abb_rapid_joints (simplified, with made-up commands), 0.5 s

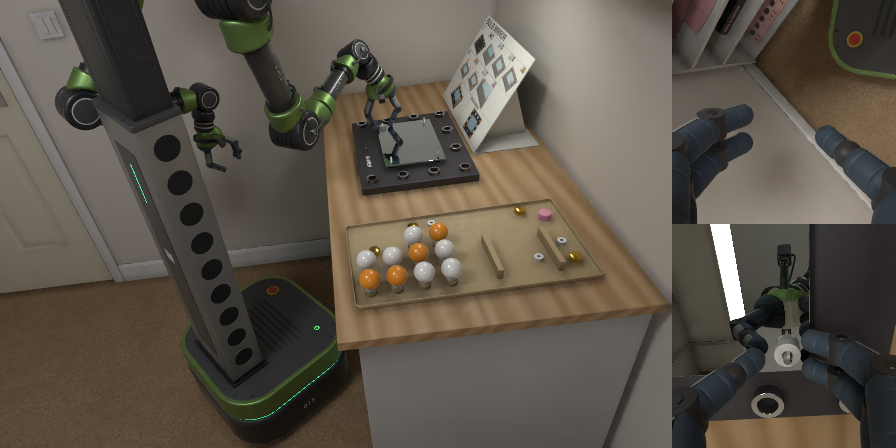R joints -21 11 95 -33 -83 -125, 559 -105 860, 1 0 -100, -80 60 0, 26, tips 0 -23 146, 12 21 147, -12 20 147. L joints -1 -51 131 0 -97 1, 164 220 790, 39 0 -92, -92 0 -39, 46, tips 0 32 145, 12 -31 147, -12 -30 147. Torso joints 641. Base. Camera -439 -1171 1594, 46 65 -61, 75 -65 -12
T_ROB_R: MoveAbsJ [-20.6,11.2,95.4,-33.1,-83.2,-125.3], v10, fine, tool0;
T_ROB_R: g_MoveTo 26.2;
T_ROB_R: Set_thumb [0.0,-22.7,145.8];
T_ROB_R: Set_index [11.5,21.0,146.7];
T_ROB_R: Set_middle [-11.5,20.3,146.6];
T_ROB_L: MoveAbsJ [-0.8,-51.4,131.5,0.2,-97.1,0.7], v10, fine, tool0;
T_ROB_L: g_MoveTo 45.6;
T_ROB_L: Set_thumb [0.0,32.1,145.5];
T_ROB_L: Set_index [11.5,-30.6,146.6];
T_ROB_L: Set_middle [-11.5,-30.5,146.8];
Set_torso [641.0];
Set_base [0.0,0.0,0.0];

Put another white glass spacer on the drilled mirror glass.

T_ROB_R: MoveAbsJ [-19.3,11.1,98.7,-32.6,-86.1,-127.1], v30, fine, tool0;
T_ROB_R: g_MoveTo 27.8;
T_ROB_R: Set_thumb [0.0,-21.8,145.6];
T_ROB_R: Set_index [11.5,20.6,146.7];
T_ROB_R: Set_middle [-11.5,20.6,146.6];
T_ROB_L: g_MoveTo 45.7;
T_ROB_L: Set_thumb [0.0,32.8,145.9];
T_ROB_L: Set_middle [-11.5,-30.9,146.5];
